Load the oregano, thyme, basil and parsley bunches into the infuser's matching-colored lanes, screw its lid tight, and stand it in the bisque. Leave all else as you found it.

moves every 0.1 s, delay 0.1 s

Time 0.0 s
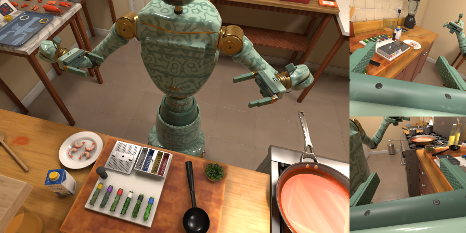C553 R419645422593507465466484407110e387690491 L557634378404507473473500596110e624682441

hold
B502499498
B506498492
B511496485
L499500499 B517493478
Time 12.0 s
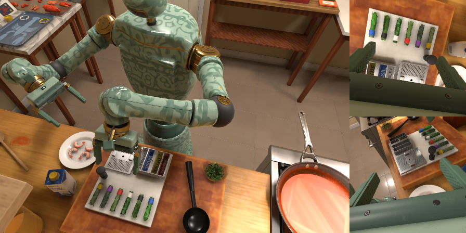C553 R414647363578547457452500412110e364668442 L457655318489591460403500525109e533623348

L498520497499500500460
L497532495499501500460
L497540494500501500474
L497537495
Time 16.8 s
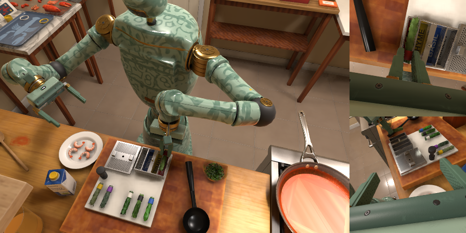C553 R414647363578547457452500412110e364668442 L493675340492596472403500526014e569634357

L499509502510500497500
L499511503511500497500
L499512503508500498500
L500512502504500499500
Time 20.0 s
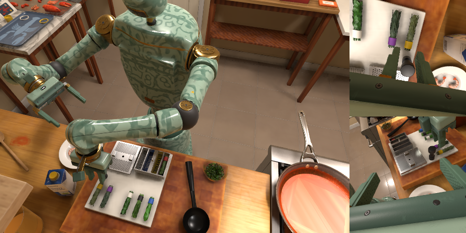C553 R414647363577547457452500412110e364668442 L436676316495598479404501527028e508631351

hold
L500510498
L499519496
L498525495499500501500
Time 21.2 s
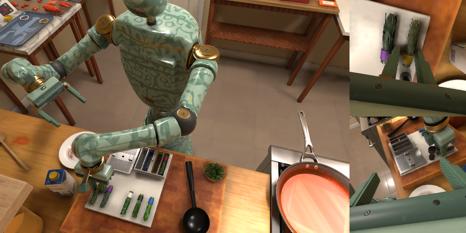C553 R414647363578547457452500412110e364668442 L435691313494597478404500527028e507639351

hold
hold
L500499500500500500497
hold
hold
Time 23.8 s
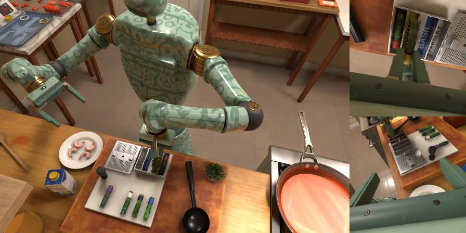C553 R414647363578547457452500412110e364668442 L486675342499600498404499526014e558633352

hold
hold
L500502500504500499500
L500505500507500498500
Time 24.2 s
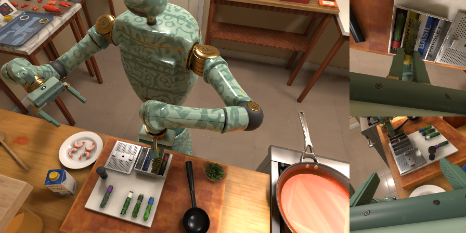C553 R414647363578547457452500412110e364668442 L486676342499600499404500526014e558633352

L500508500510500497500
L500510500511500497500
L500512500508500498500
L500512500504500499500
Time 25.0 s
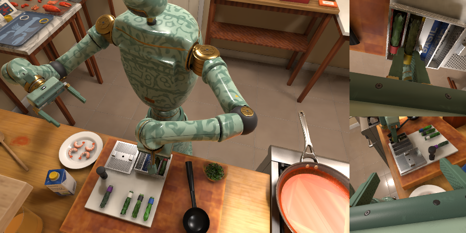C553 R414647363577547457452500412110e364668442 L486684341504599516403500526014e554636351

hold
hold
hold
hold
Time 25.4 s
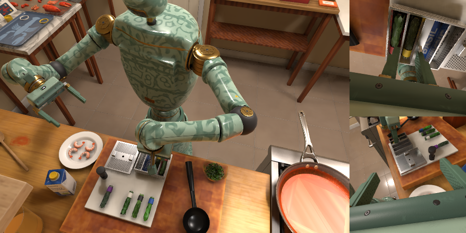C553 R414647363578547457452500412110e364668442 L486684341504599516403500526028e554637350

hold
L501489501
L501479499499500500500
L499477489494500502500
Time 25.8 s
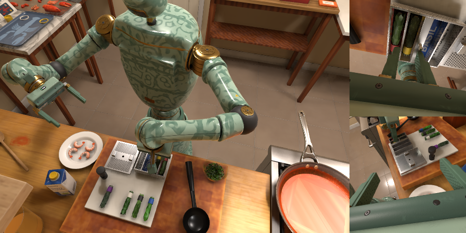C553 R414647363578547457452500412110e364668442 L486681341504599516403500526028e554636351

L497481477489500503500
L497490469485500504500
L497499465483500504500
L497502464483500505500
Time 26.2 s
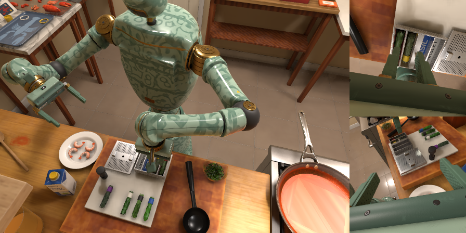C553 R414647363578547457452500412110e364668442 L485675331499600498404500526028e555631351

L497502464483500505500
L497502464482500505500
L497502465482499505500
L498501471485500504500
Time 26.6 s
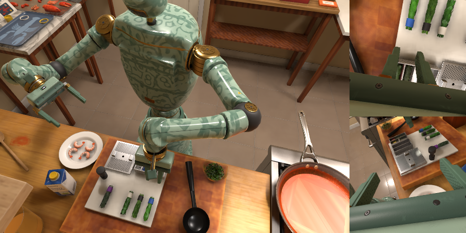C553 R414647363577547457452500412110e364668442 L484676315493596473404500526028e556633351

L498501479489500503500
L499501489494500502500
hold
L500499500
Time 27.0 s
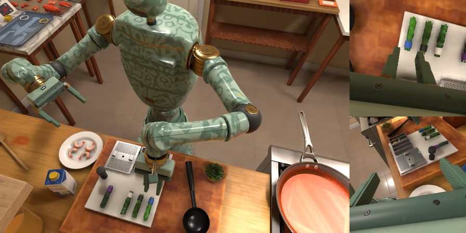C553 R414647363577547457452500412110e364668442 L483676307489591461404500526028e557635352

hold
L500501500
L499506499
L498512497
L497519494499500500500
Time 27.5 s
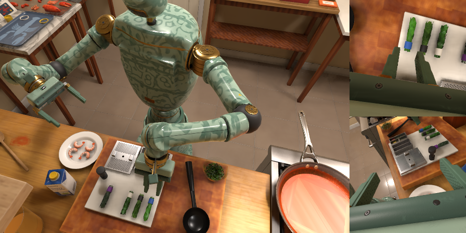C553 R414647363577547457452500412110e364668442 L483677307489591461404500526028e557636352

L497522493
L498520494
L499515495
L499511497
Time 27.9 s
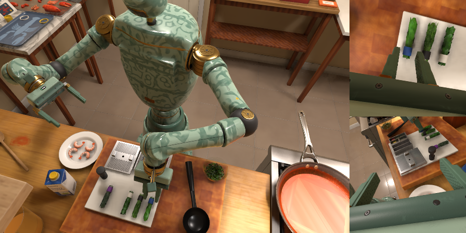C553 R414647363577547457452500412110e364668442 L482686304489591460404500526028e556640351

L499508498
hold
L500500500
L500499501500500500484
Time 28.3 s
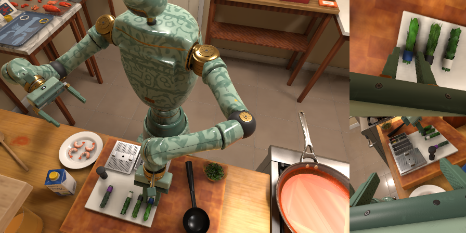C553 R414647363577547457452500412110e364668442 L481690302489591460404500526028e555642351

hold
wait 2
L500500500500500500497
hold
hold
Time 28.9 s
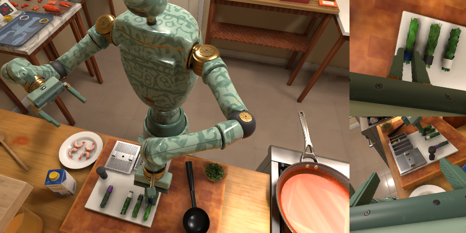C553 R414647363578547457452500412110e364668442 L481690303489591460404500526015e555642351

L501490502
L502479505
L501469510
L500466517501500500500
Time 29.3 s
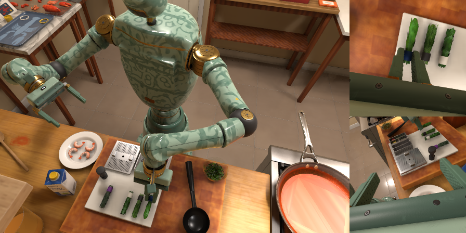C553 R414647363578547457452500412110e364668442 L482684304489591460404500526014e555640351

L499475530503500499500
L498488542505500498500
L497496548505500498500
L496499549505500499500
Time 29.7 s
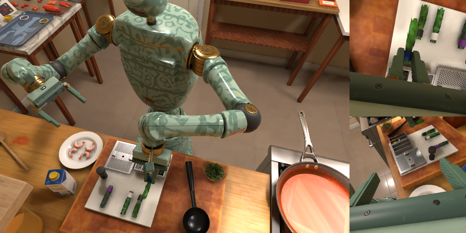C553 R414647363578547457452500412110e364668442 L481675318490593464404500526014e557634351

L495501550506500499500
L496501549506500498500
L497501541505500498500
L497501530504500499500
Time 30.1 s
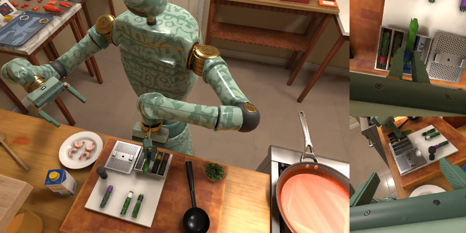C553 R414647363578547458452500412110e364668442 L479675339492595471404500526014e555633351

L498500517
L500500506
hold
hold
L500502501504500499500
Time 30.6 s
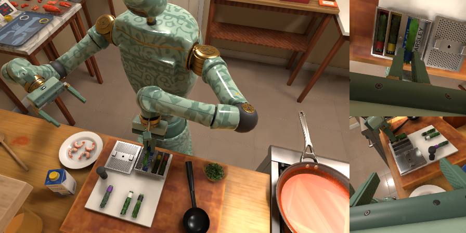C553 R414647363578547457452500412110e364668442 L478675344493596473404500526014e554633350

L500505501507500498500
L500508501509500497500
L500510501511500497500
L500512501509500498500
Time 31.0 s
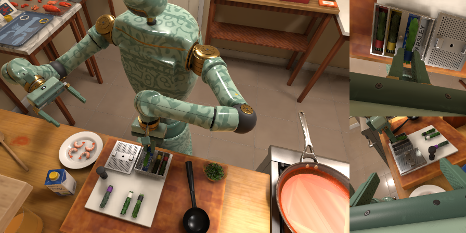C553 R414647363577547457452500412110e364668442 L478678345495598482404500526014e552634350

L500512501504500499500
L501510500
L501506500500500500500
L500503500
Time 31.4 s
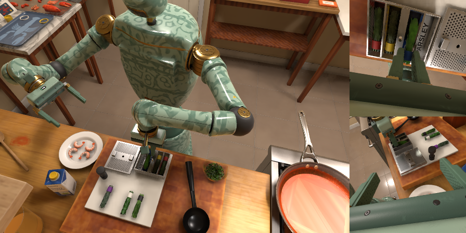C553 R414647363577547457452500412110e364668442 L478683345498600490404500526014e552637350

L500501501500500500514
hold
hold
hold
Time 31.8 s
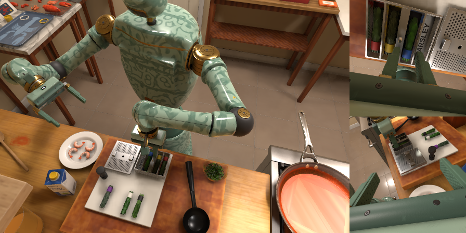C553 R414647363578547457452500412110e364668442 L478684345498600491404500526028e552637350

hold
hold
L500490500
L499480498
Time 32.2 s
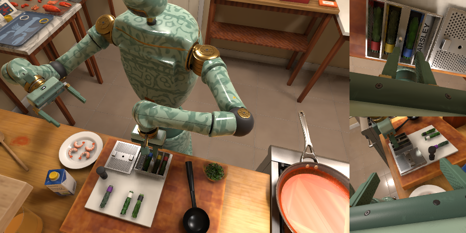C553 R414647363578547457452500412110e364668442 L478684345498600491404500526028e552637350

L495477488497500501500
L489481475493500502500
L485490463489500503500
L482499456487500504500
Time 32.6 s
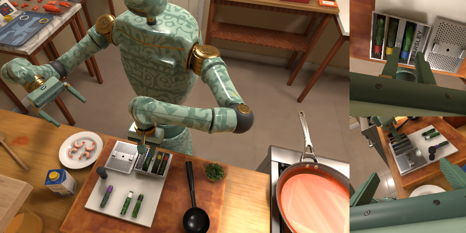C553 R414647363577547457452500412110e364668442 L476675339496599486403500526028e549633349

L481503454487500504500
L481503455487500504500
L484502463488500503500
L489502473491500502500
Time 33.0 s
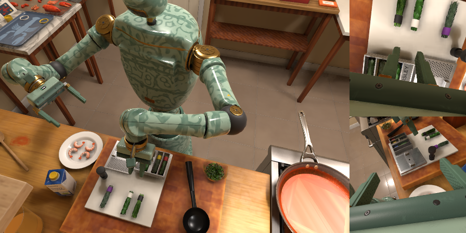C553 R414647363577547457452500412110e364668442 L468676319491594468404500526028e544633348

L494501485495500502500
hold
hold
L500499501499500500500
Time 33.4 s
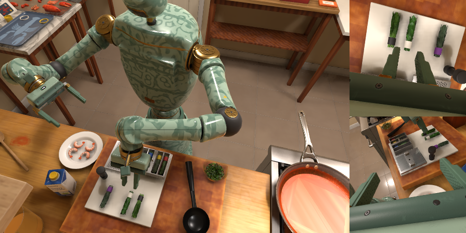C553 R414647363577547457452500412110e364668442 L465676312489591461404500526028e541635348

hold
L500501500
L499506498
L499512496
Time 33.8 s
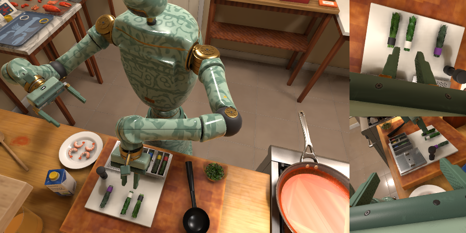C553 R414647363578547457452500412110e364668442 L465677312489591460404500526028e541635348

L498518494
L497522493
L497520494499500500500
L498516495
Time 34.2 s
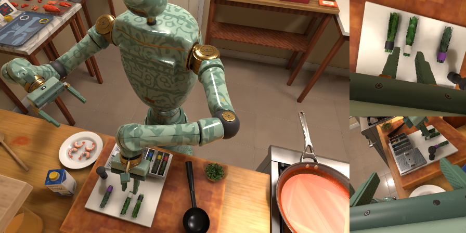C553 R414647363577547457452500412110e364668442 L464684309489591460404500526028e540639348

L499511497
L500507498
L500503499
L501501500
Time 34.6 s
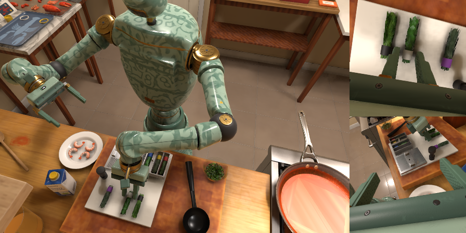C553 R414647363577547457452500412110e364668442 L463690307489591460404500526028e539642348

hold
L500499501500500500484
hold
hold
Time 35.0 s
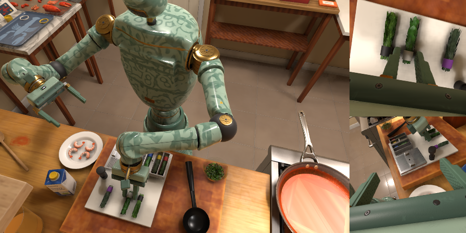C553 R414647363578547457452500412110e364668442 L463690307489591460404500526015e539642348

L501500500
hold
L500500500500500500497
L500500501
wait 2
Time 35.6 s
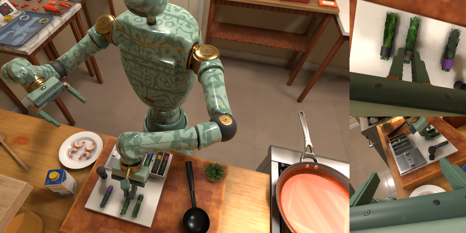C553 R414647363578547457452500412110e364668442 L463690307489591459404500526014e539642348

L501490502
L501480504
L502470509
L504467515501500500500
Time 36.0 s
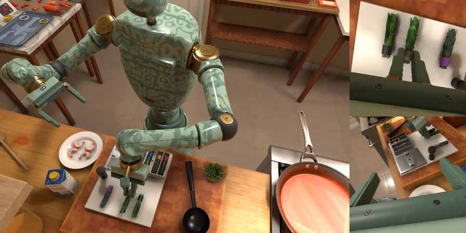C553 R414647363578547457452500412110e364668442 L463686308489591459404500527014e540640348

L507474527503500499500
L509485538504500499500
L510494544505500499500
L511499546506500498500
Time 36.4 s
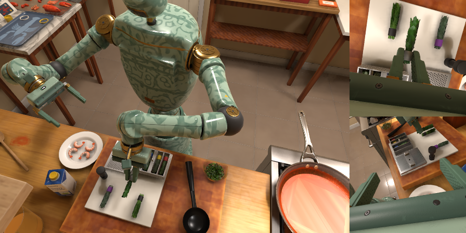C553 R414647363578547457452500412110e364668442 L466675319490592462404500526014e543633348

L511500547506500498500
L511500546506500498500
L510500539505499498500
L507500529504499499500
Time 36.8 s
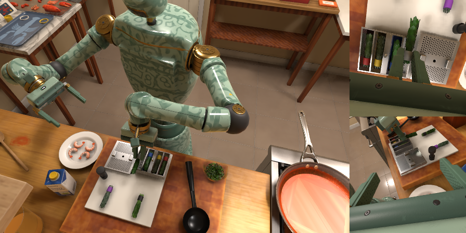C553 R414647363578547458452500412110e364668442 L470675339492595469404500527014e547632349

L504501516
hold
hold
hold
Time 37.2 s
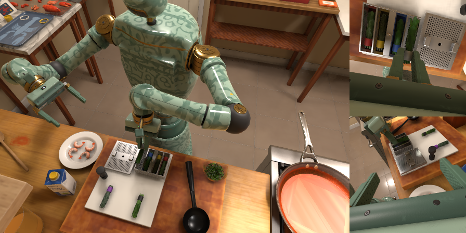C553 R414647363578547457452500412110e364668442 L472675346493596472403500526014e547632349

hold
hold
L500502500503500499500
L500505500507501498500
L500508501510501497500
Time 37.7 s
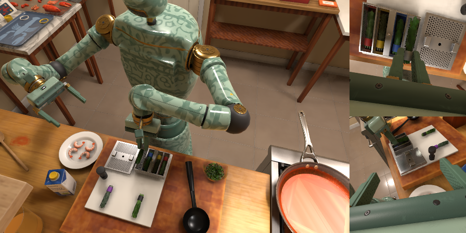C553 R414647363577547457452500412110e364668442 L472676346493596474403500526014e547632349

L500510500511500497500
L500511500508500498500
L500511500504500499500
L500510501
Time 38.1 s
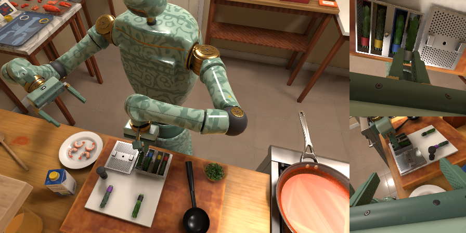C553 R414647363577547457452500412110e364668442 L472680346497599488404500526014e546635348

L500507501
L500503501
L501501500500500500514
hold
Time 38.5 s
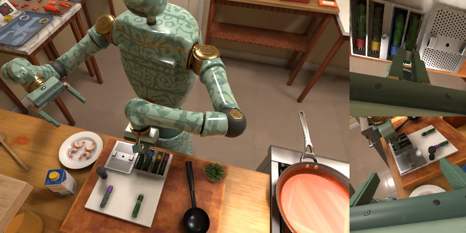C553 R414647363577547457452500412110e364668442 L472683346498599490403500526014e545637348

hold
L500499501
hold
hold
